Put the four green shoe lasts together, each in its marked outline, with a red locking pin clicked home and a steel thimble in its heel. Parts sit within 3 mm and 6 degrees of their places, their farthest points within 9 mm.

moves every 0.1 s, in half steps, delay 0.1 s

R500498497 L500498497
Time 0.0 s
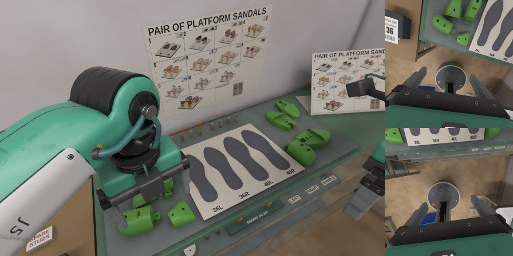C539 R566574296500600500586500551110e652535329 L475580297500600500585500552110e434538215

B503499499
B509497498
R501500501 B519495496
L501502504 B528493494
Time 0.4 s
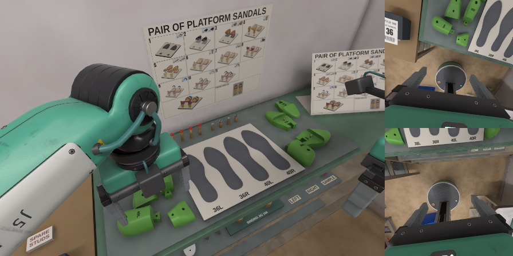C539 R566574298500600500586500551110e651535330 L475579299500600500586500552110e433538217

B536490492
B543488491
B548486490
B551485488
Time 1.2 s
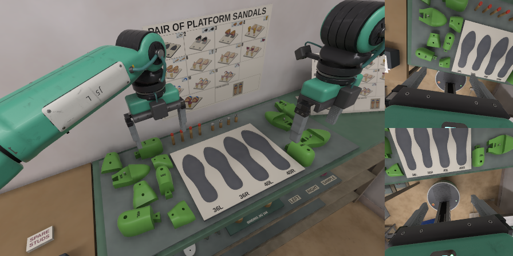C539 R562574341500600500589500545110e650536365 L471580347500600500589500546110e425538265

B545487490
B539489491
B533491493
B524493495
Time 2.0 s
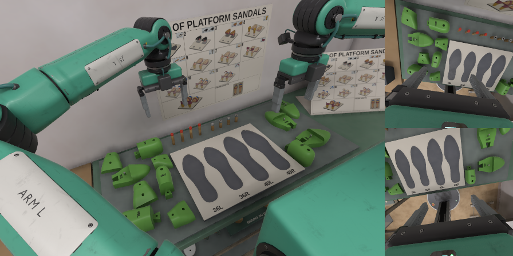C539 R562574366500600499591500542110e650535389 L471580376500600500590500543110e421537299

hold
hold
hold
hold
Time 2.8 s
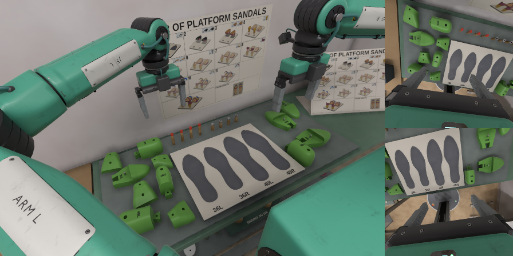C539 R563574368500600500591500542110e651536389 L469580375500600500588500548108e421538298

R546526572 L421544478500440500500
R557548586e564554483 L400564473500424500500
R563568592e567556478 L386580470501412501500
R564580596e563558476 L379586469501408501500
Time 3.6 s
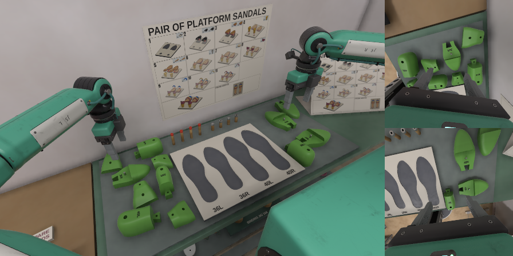C539 R587601406500600499591501542085e675557381 L425611364500600500489500599078e407552275

R560584592 L440586483501452501500e492532486
R550586576503500500500 L463584491501472501500
R537584553 L486576497500490500500
R520582530 L497560497500498500500
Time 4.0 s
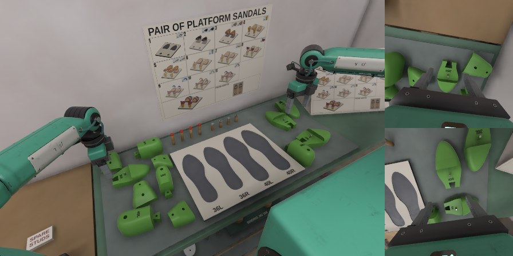C539 R599621424500600499590500543085e680565378 L413630361500600500459500591078e404559270

R508576512 L500538497
R501556501 L500516497
R499536499
R499516499
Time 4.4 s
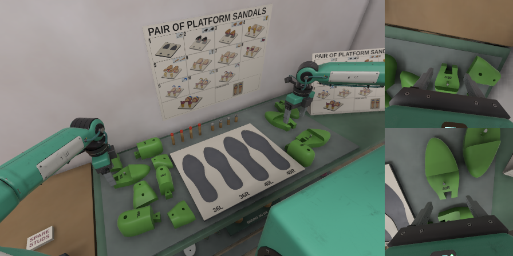C539 R601636427500600499591500543085e680569378 L412638361500600500458500591078e404563271

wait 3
L501498499
R500496497 L503498497
R502496496 L503496497
R502496496
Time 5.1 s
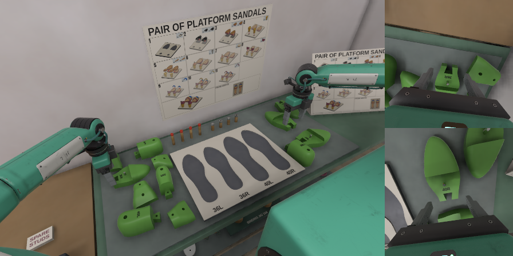C539 R601637427500600500591500543085e680570378 L413638361500600500458500591078e404563271

hold
hold
hold
R499506499 L499506499
R497514500 L497514497
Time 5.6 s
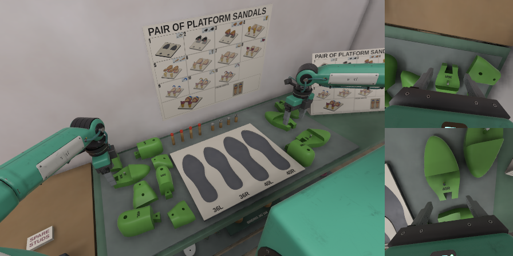C539 R601637427500600500591500543085e680570378 L413637361500600500458500591078e404563271

R499522501e491502508 L499524499
R500528500e494500506 L500532497
R501530499 L500534497
R501528499 L501528499
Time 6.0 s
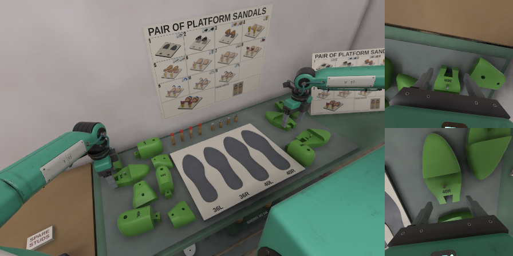C539 R601641428500600500590500543085e679570379 L412643361500600499458500591078e404565271

R501522499 L501520499
R500514497 L501514499
L500506497
L500500497
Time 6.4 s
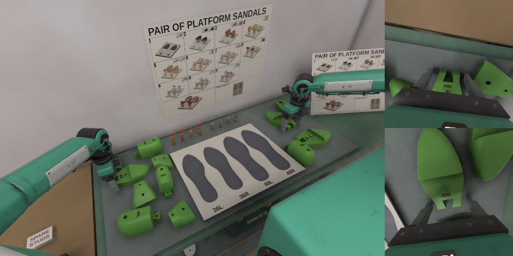C539 R601647428500600500591500542085e678572379 L412648361500600500458500591078e404567272

hold
R501498499
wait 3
R501500499
hold
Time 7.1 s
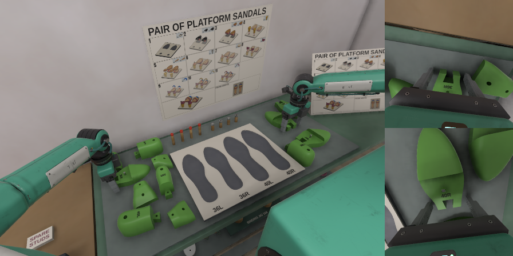C539 R601647428500600500591500542085e678572379 L412648361500600500458500591078e404567272

hold
hold
R500498497500500500460 L500498497500500500460
R500498497500500500460 L500498497500500500460
R501498499500500500460 L501498499501500499460
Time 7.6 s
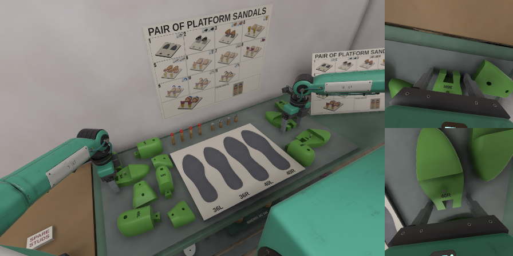C539 R601647428500600500591500542081e678572379 L412648361500600500458500591068e404567272

R501498499500500500460 L501498499501500499490
R501498499500500500490 L501498499500500500490
R500498497501500501490 L501498499500500500490
R500490497501500501490 L500490500
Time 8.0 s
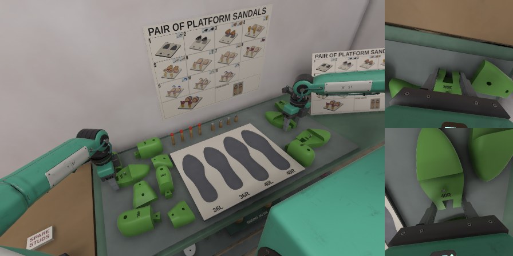C539 R601647428500600500591500543059e678572379 L412648361500600500458500591053e404567272

R497478494500500500500 L500478497
R486464485 L507454499500498500500e501480501
R470454471 L523428501500492500500e503466503
R450458451 L549418503501480499500
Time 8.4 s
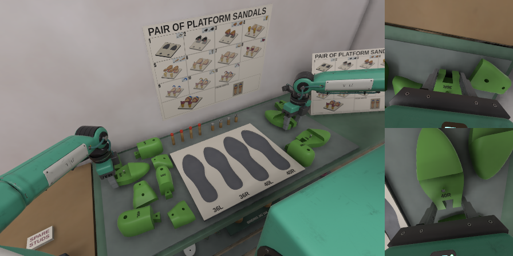C539 R600644426500600499591500542059e679571379 L413644361500600499458500591053e404565272

R432476435 L581430503501466499500
R420490424 L603454507500456500500
R417496421500502503500e454498536 L616478509500450500500
R419496420e444498537 L624492509500448497500
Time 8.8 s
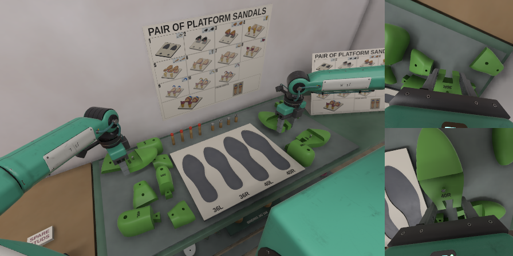C539 R586638413501600500591500542059e673570383 L429630362499600500438500578053e405558274

R420496422e437500538 L623496507500448497500
R431496430e441502534 L623496507501446499500
R446496446e448500527 L624496509501446499500
R467496465 L624498509501448499500
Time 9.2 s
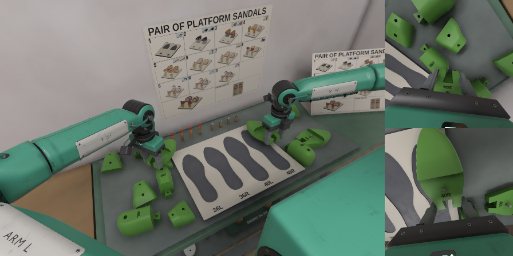C539 R569638397500600500591500542059e661570391 L456629365500600499412500547053e410556287

R483500483 L626498507501448499500e545490579
R496506493 L624498509501446499500e550488579
R500512497 L624496509501446499500e556490579
R501512499 L623496507501446499500e564490579
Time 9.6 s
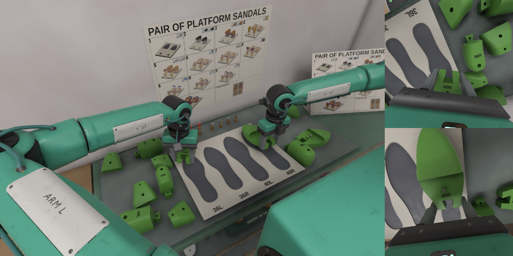C539 R564639392500600499591500542059e656570393 L483629367500600499400500509053e420553304

L623496507503446500500e573488580
L610502506503452500500
R500496497 L588508505501462499500
L557526501501474499500
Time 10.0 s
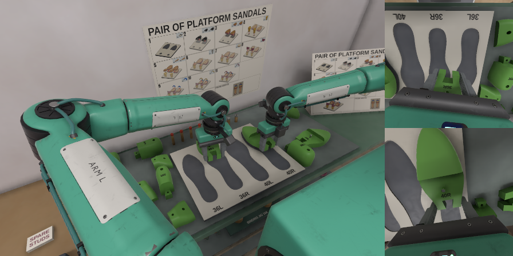C539 R564641392500600499591501542059e656571393 L509629370499600500405499470053e435550321

L527550499501488499500
L507558499501496499500
L501544499
L500524497
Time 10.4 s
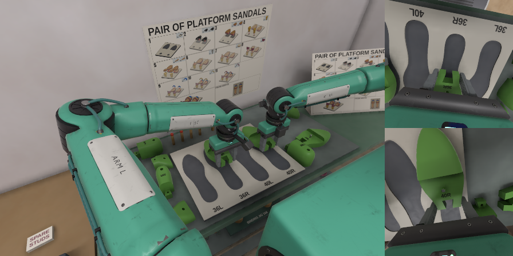C539 R564641392500600499591501542059e656571393 L517639370501600499409500459053e440556327

L499508496
hold
hold
L499496499
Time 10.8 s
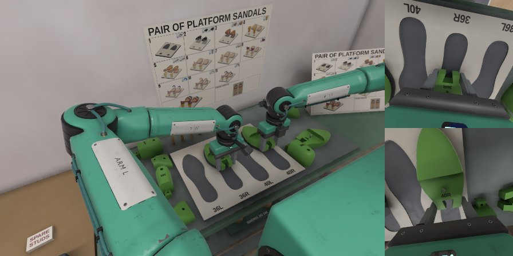C539 R564641392500600499591501542059e656571393 L517643370501600500409500459053e441558327

hold
R499496499 L499496499
R496496498 L497496497
hold
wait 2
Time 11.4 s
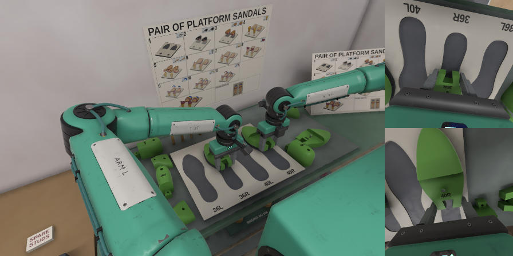C539 R564641392500600499591501542059e656571393 L517643370501600500409500459053e440558327

R500504497503500500500 L496496496
R499510499 L494498494501502501500
R496510498 L496502496
R499506499 L500506497
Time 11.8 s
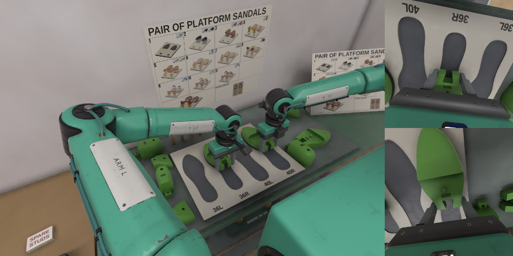C539 R564643392500600500591500542059e655572394 L516643370500600500409500459053e440558327

R500502497 L501508499
R497500497 L501506499
R496498496 L499504496
R496498496
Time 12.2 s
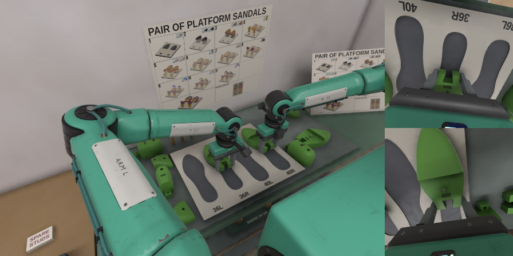C539 R563644392500600500591500542059e655573394 L517645370500600500409500460053e440559327

R499500496 L496498496
R501502499 L496498498
R501504499 L499502499
R501502499501502499500 L500504497
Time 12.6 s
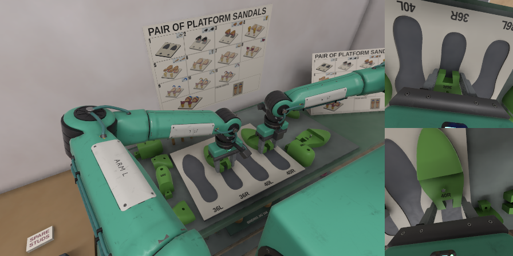C539 R563644392499600500591501542059e655573394 L516645370500600500409500460053e440559327

L501504499
hold
hold
R501498499 L500498497
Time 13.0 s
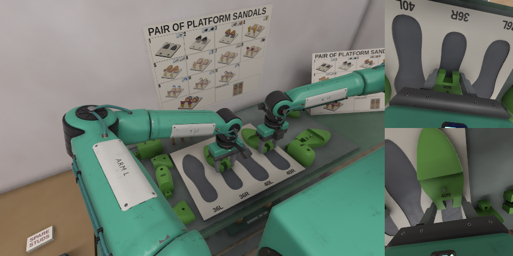C539 R563644392499600500591501541059e655573394 L516645370499600500409499459053e441559328

R503494497 L500494497
R503494497501500499500 L501494499
R501496499 L501496499501500501500
hold
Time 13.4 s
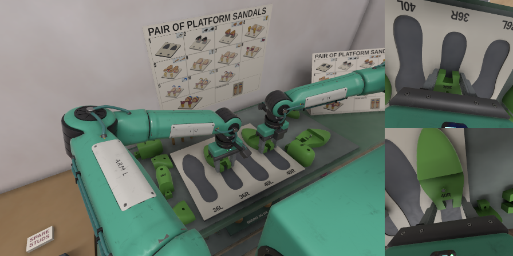C539 R563644392500600500591500541059e655573394 L516645370500600500409500460053e440559327

R499498499 L500500497
R497500497 L497502497
R497502497 L497504497
hold
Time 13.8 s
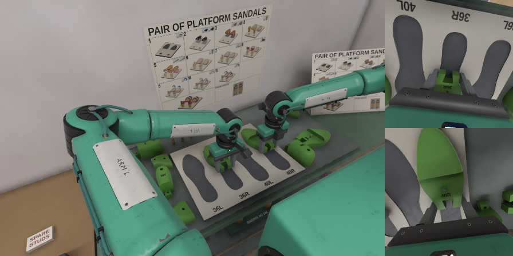C539 R564644392500600500591500541059e655573394 L517645370499600500409499460053e441559328

R500498497
hold
hold
R499500499500500500516 L500500497500500500516
hold
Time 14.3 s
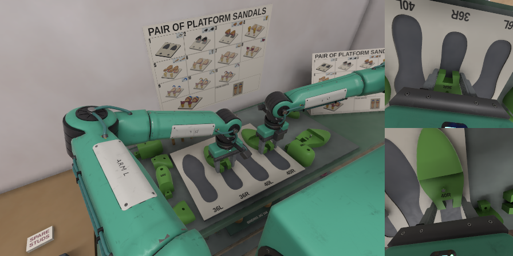C539 R563645392500600501591500541059e655573394 L516646370500600500409500459053e441560328

hold
hold
hold
hold
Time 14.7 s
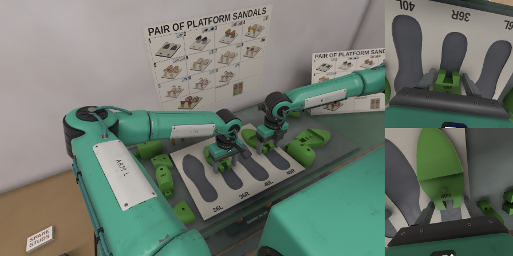C539 R563645392500600501591500541075e655573394 L517646370500600500409500459069e440560328

R500488497 L499490499e504490502
R500474497 L499478499
R503458503500506500500 L492456500500498500500
R507444513499516499500 L477434502500490500500
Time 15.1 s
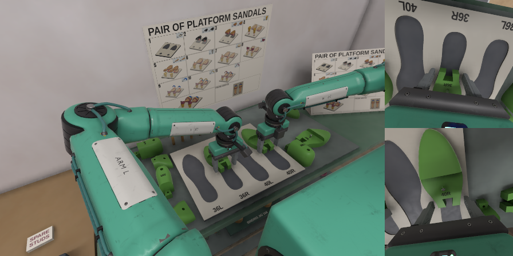C539 R564642392500600501591500541075e655572394 L516643370499600500409499459069e441558328

R515446530499534499503 L454428510500478500509
R526468547497556500500 L427442519500464500500
R534486567494576500500e526490487 L404464530500450500500
R540496577494588500500 L392484534500444500500
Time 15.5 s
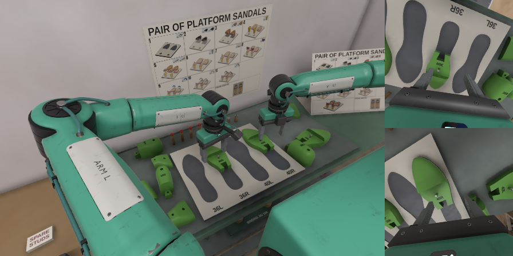C539 R568633401500600498600500509078e659569392 L504630373499600500419500441078e435551321

R545498585496592501500 L385496535500442500500e460500458
R543498586496594501500 L382498535500440500500
R543498586496594504500 L385498535500440500500
R543498586496594504500 L385500535500440500500
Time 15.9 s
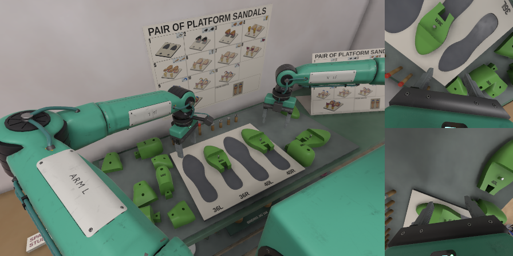C539 R577632420496600495581500442078e665568389 L479628382500600500453500412078e426550311

R544498587497594506500 L385500535501442501500
R542498587500594506500e504500496 L386498534501442501500
R543498586500594506500e500496500 L386498534501442501500
R544496587500594506500 L387498532501442501500
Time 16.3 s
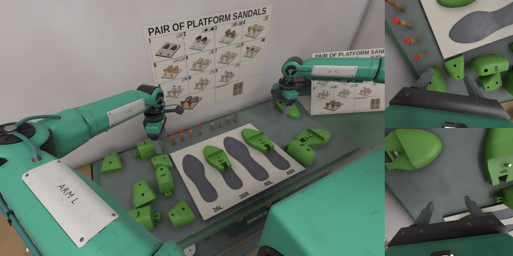C539 R587633440489599497522500402078e669569386 L453629390500600500497500400078e421552306

R544498590503594506500 L399498530500448500500
R544498590504594504500 L420498523500460500500
R546496589504594504500 L449500516501472501500
R544496587506592506500 L474500508501486501500
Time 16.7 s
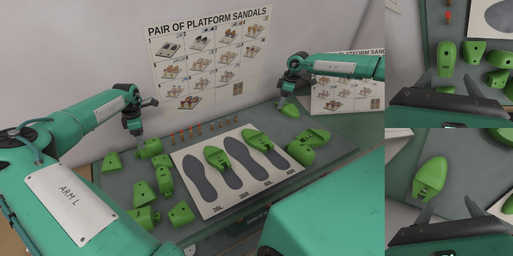C539 R597633460486599507451499413078e668570387 L433629396500600500532500405078e420555306

R538496575506580503500e474498516 L492504500
R531498559504564502500e470496515 L497514497
R520498539504542502500e477500514 L500516497
R509500519503522500500e484502509 L500508497
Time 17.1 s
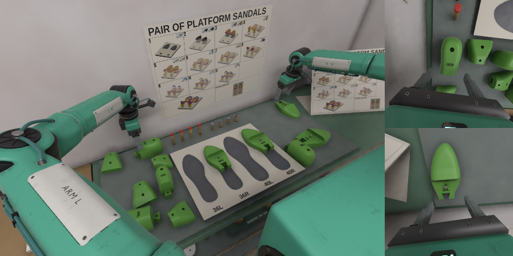C539 R605633476490598516412499452078e664569389 L431631397500600500536500407078e421556306

R503506506
R499516499501502499500
R499518496
hold
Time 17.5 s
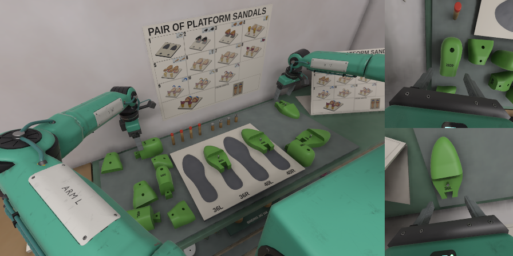C539 R606635478491598518409499458078e662570390 L431631397500600500536500407078e421556306

hold
hold
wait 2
R497504500 L499506499500498500500
R496514501 L499514499
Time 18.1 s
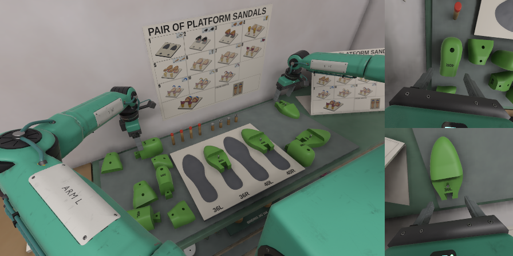C539 R606636478491598518409500458078e662570390 L431632397500600500536500407078e421556306

R496524501 L499524499
R497528500 L500532497
R500528497 L500536497
R499526496 L500536497
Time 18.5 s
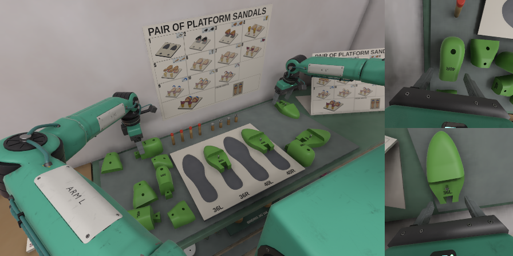C539 R605642478491598517409500458078e661573391 L431638397500600500536500407078e421559307

R500518497501498501500 L500532497
R500512497 L499524499
R500504497500500500500 L500516497
L500512497
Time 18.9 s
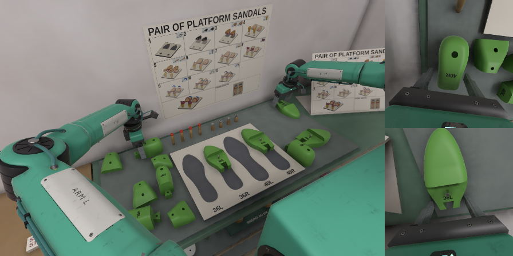C539 R605647478491598518410499457078e661575391 L431645397500600500537500407078e421563308

hold
hold
hold
hold
hold
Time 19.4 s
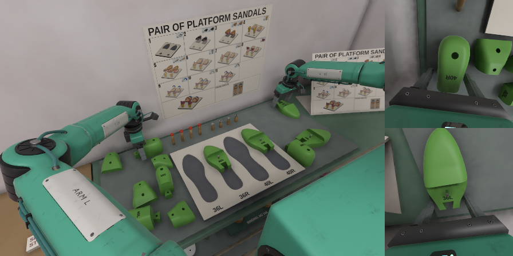C539 R605646478491598518410499457078e660575391 L431646397500600500536500407078e421564308

R500496497
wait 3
R500498497500500500460 L500498497500500500460
R500498497500500500460 L500498497500500500460
R500496497500500500460 L500498497501500499460
R500496497500500500460 L500498497501500499490
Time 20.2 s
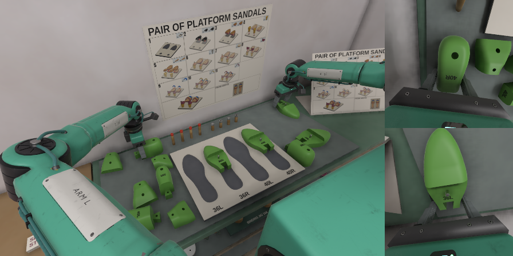C539 R605646478491598518410499457055e661575391 L431646397500600500536500407054e421564308

R500496497500500500490 L500498497500500500490
R500496497500500500490 L500498497500500500490
R500496497500500500490 L500492497
L500478497
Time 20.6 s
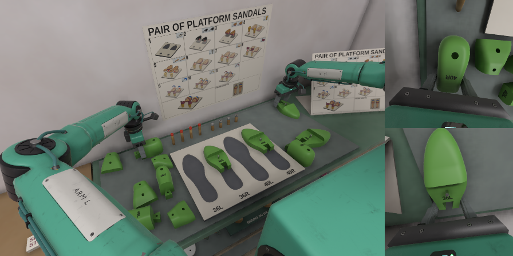C539 R605646478491598517410499457055e661575391 L431646397500600500536500407054e421564308

L500454497e503476500
L503430497500502500500
L520418495500506500500
L544422494501514499500
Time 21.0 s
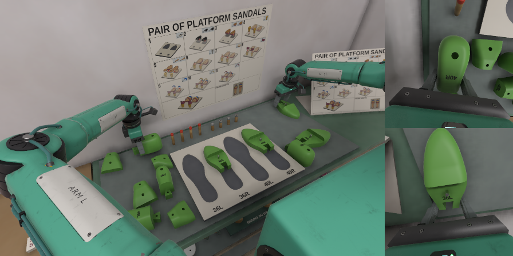C539 R605646478491598517410499457055e661575391 L431637397500600500536500407054e421558307

L571440491501524499500
L598464490500534500500
L613486489500538500500
L619494489499540499500
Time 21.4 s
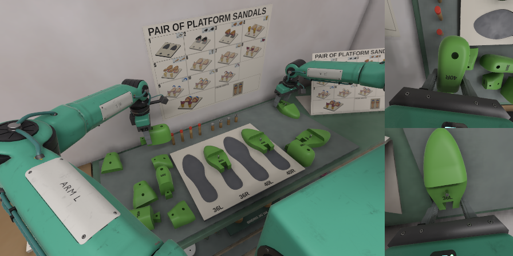C539 R605646478491598517410499457055e661575391 L446625396499600500519501402054e422552307

L618496487499540499500
L621496488501540499500e536490538
L621498488501540499500
L619496486499540499500
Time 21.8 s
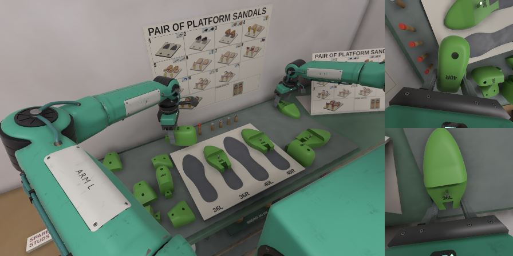C539 R605646478491598517410499457055e661575391 L473625394499600500488500401054e429549314

L618496487499540499500
L619496486501540499500
L619496486501540499500
L619496486499540499500
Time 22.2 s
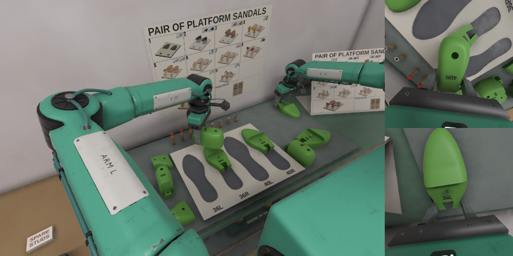C539 R605646478491598517410499457055e661575391 L499625392499600500459500409054e439549324

L618496487499540499500
L619498486500540497500
L616496486501540499500
L616496486500540500500
